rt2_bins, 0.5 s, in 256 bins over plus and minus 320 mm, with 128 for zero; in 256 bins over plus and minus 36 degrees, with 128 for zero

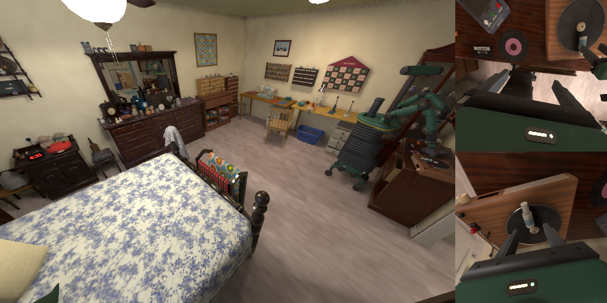R 571 -270 175, 42 14 -90, -31 95 0, 61. L 448 -51 335, 0 0 -100, 0 -100 0, 110. Base. Camera 205 -2994 1204, -63 51 -58, 62 78 1

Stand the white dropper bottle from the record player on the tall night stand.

0 131 128 119 128 128 128 114 128 128 128 128 128 128 0 128 128 128
